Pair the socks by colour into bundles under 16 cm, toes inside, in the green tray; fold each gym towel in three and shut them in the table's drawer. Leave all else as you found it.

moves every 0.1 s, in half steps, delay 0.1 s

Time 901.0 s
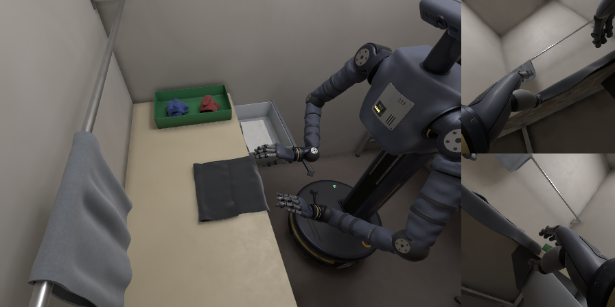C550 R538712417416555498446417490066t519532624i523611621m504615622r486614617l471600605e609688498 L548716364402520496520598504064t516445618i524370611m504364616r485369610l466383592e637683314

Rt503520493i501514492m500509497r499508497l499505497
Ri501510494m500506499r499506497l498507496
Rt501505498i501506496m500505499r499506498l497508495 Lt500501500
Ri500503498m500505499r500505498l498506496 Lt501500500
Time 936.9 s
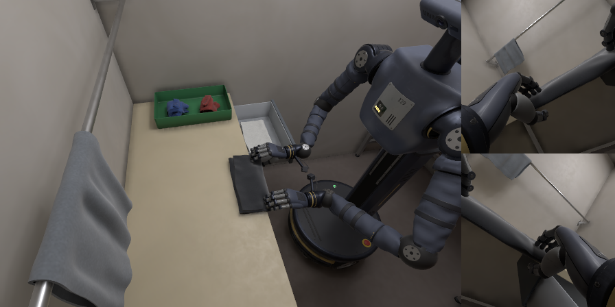C550 R529709415417554486448416489041t515519624i521575625m504575625r487573621l472590609e619692495 L539709365416553494553584510043t515482624i521424625m504423625r488424622l472426609e634677307

R494498499t500503500i500496500m500495500r500495500 L496498499499500504500t500496500i500505500m500504500r500505500l500505500
R496498499499500504500t500504500i500496500m500495500r500495500 L496496499499500506500t500496500i500505500m500504500r500505500l500505500
R496496499i500496500m500495500r500495500 L496496499t500496500i500505500m500504500r500505500l500505500
R496496499t499504500i500496500m500495500r500495500 L496498499t500495500i500505500m500504500r500506500l500505500
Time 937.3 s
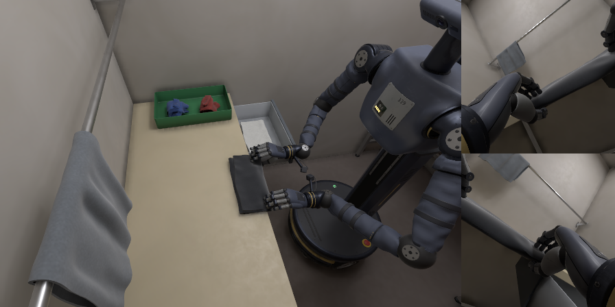C550 R528708414415550485451413490032t516523624i521570625m504570625r487567622l472590609e619692495 L538708365414550493549587509034t515477624i521429625m504428625r487430622l472433609e634677307

R496496499t499504500i500496500m500495500r500495500e492498500 L494496499t500495500i500506500m500504500r500506500l500505500
R496496499t500504500i500496500m500495500r500494500e492498500 L496494499t500495500i500506500m500504501r500506500l500505500
R494496499t500504500i500496500m500495500r500494500e494500499 L496496499t500495500i500507500m500504501r500506499l500505500
R494496499t500504500i500496500m500494500r500494500 L496496499t500494499i500508499m500505500r500507499l500505500
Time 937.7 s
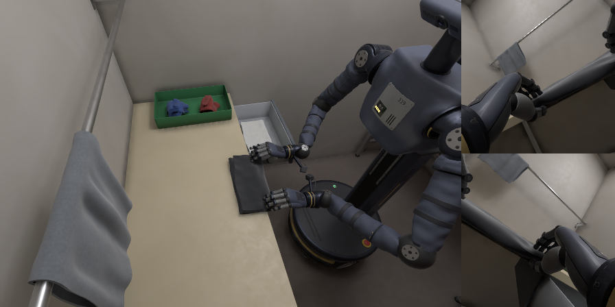C550 R528707414415550485451413490023t515528624i521565625m504565626r487562622l472590609e618692495 L537707364413549493549587509025t515473625i521434626m504432625r487435622l472439609e633677307

R496496499t500504500i500495500m500494500r500493499 L496496499t500493499i500509499m500506499r500506499l501505500
R496496499t500504500i500495500m500494500r500493499 L496496499t500497499i499509499m500506499r500506500l501505500
R496496499t500505500i500495500m500493499r500493499 L496496499i499503499m500506499r500506500l500505500
R496496499t500505500i500494500m500493499r501494500 L496496499m500506499r500506500l500505500
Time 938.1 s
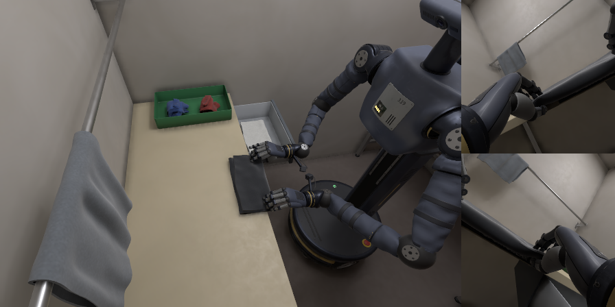C550 R527705414415550485451413490014t515531625i521561626m504559626r487555622l472590609e617692495 L537706364413549493549587509021t515473625i522439627m504437626r487441622l473446609e633676307

Rt500506500i500494500m500492499r501494500 Lm500506500r500507499l500504500
Rt500507499i500493499m500492498 L498498500m500506499r501507499
Rt500503499i499492499m501497498r500496499 Lm500507499r501507499
Ri499492499 Lm500507499
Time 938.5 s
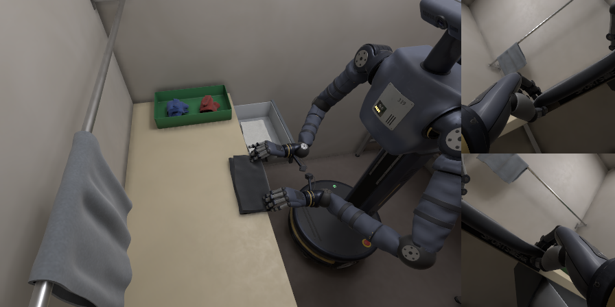C550 R527704414414550485451413490008t515533626i522556626m503556627r487550623l472590609e617692495 L536705364413549493549587509021t516476625i521438626m504441626r487447623l472451609e633676307

Ri499491498 Lt500490498i500505498m500503498r500500499l500495500
Rt501517495i499491496m500493497 Lt501475493i500513496m501506496
Rt503531488i499485493m500490496l501499500 Lt503463486i499519493m501510495
Rt505542480i498479489m501487494 Lt504460483i499521492m501513495r501504498
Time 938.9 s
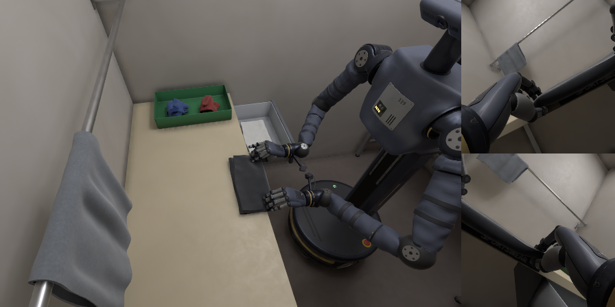C550 R527704414414549485452413490008t515531626i521552626m504555626r487549623l472590609e617692495 L536705364413549493549587509018t516474625i521440625m504441626r487447623l472448609e633676307

Rr502493496l501498501 Lt502468485r501507497
Rl500498501 Li498518492l500501500
Lt501468485i496519492m500512495l500502500
Rr501496498 Lt501468484
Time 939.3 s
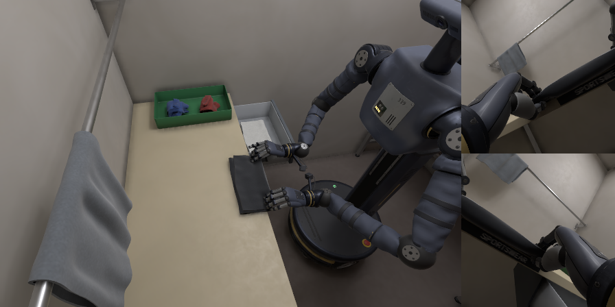C550 R526704414414549485452413490004t516535625i522554626m505554626r488547621l472588609e617692495 L536705364413549493549587509005t518464623i522443625m504444626r487447622l472447609e633676307

Rl500501500 Lt502468484i502521491l500502500
Lm502512494
R500504500 L498502498t502467484i502521491l501502500
R500500500 L500498498i500522491
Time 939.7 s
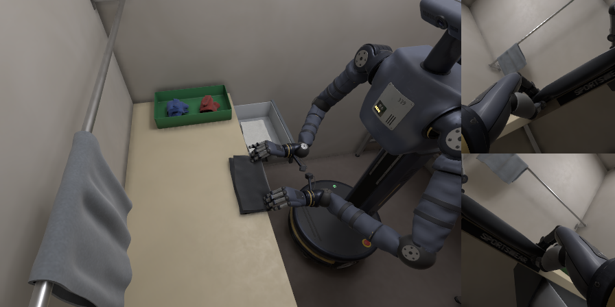C550 R527704414414549485452413490004t516535625i522554626m505554626r488547621l472588610e617692495 L536704364413549493549587509004t519463623i520443625m503445626r487448622l472449609e633676307

R502492500498500498500 L502490500m501513494
R506482501 L504480501502500498500
R507474503500500498500 L506472499501500496500t501467483i502523490l500501500e499486486
R509468504501500496500 L510468500m500512494r501504498e499484486
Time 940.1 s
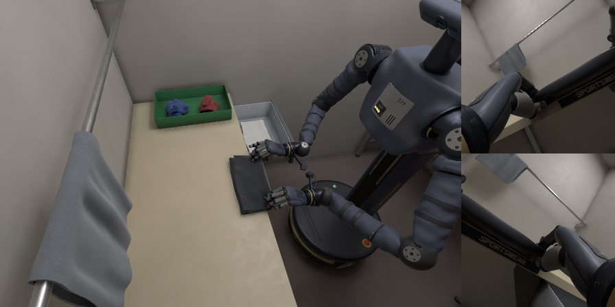C550 R527702414415550485451414490004t516535625i521554626m505554626r488545621l472588610e617692495 L537702365414550494549586510003t519463623i517443626m505446626r487450621l473450609e633676306

R511464504 L512466502500500498500
R514464503500502498500 L512466502503500496500t501466483
R516468503500502498500 L514466501
R518468503500500498500 L518468501500500498500m502512494
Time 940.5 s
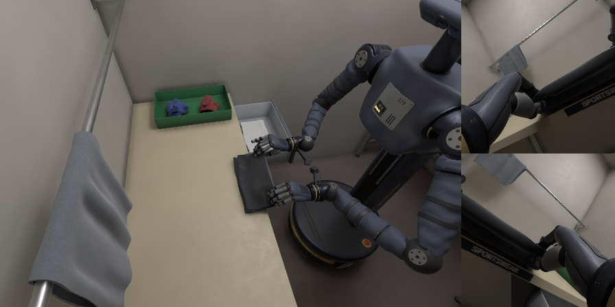C550 R530695415416552486449415490004t516535625i521554626m505554626r488545620l472588610e618691497 L539695365415552494552585510003t519463623i518444626m503447626r487450621l473451609e634673303

R520470504500500498500 L520470504500500498500
R519472506501500496500 L522472504500498498500m501513494
R521472506e502496513 L524474504501500496500
R524474504500500498500 L524476504
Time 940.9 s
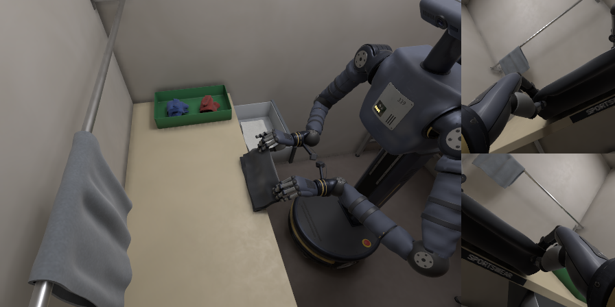C550 R534688415417554486447416489004t516535625i521554626m505554626r488545620l472588610e620691499 L543688366416554494553584510003t519463624i518443626m504447626r487450621l473451609e635671301

R526476505500500498500 L524476503500500498500i501523490
R528478505500500498500 L528476505e503494493
R528480505500500498500 L528478505500500498500e501494494
R524484504500500498500 L524484504i497523490
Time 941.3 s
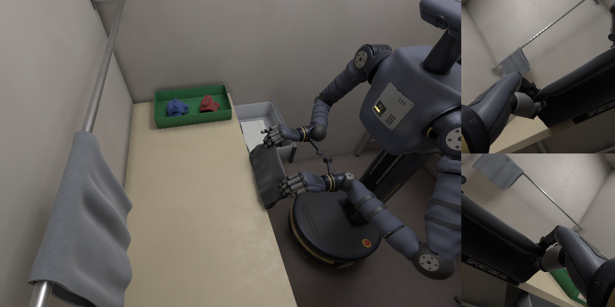C550 R540683416418556486445417489004t516535625i521554626m505554626r488545620l472588610e622691501 L549683367417556494555583510003t521463624i522444626m503447626r488451621l473451609e637670299

R518488503500500498500 L518488503500500498500t499465482
R512492502 L512492502t499464482
R506496501 L506496503m502512494
hold
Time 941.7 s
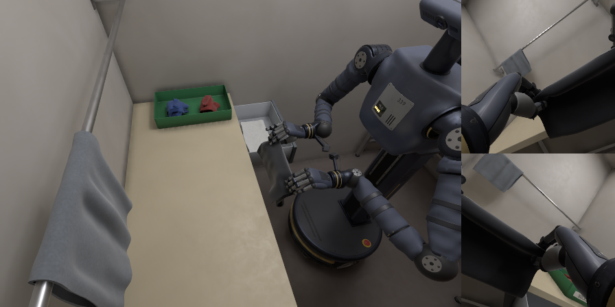C550 R544680417419557486444418489004t516535625i521554626m505554626r488545620l472588610e623691501 L553680368418557494556582511003t521464624i522445626m503448626r488451620l473451609e638669298

L500500500i498524489m503513494
hold
Li498524489
hold
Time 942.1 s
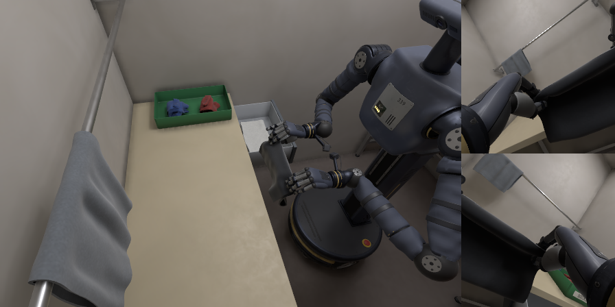C550 R544680417419557486444418489004t516535625i521554626m505554626r488545620l472588610e623691501 L554680368418557494556582510003t521464624i520444627m506448626r488451620l473451609e638670298

hold
Lt499463481
hold
hold
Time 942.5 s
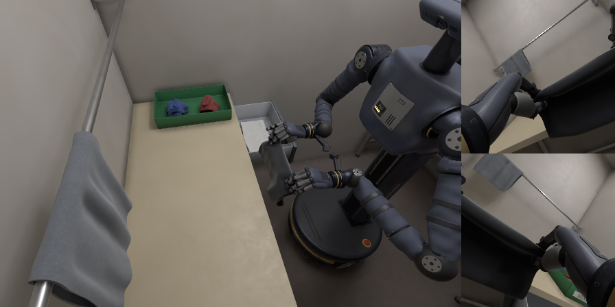C550 R544680417419557486444418489004t516535625i521554626m505554626r488545620l472588610e623691501 L554680368418557494556582511003t521464624i522445627m507448627r488452620l473451609e638670298

hold
hold
hold
hold
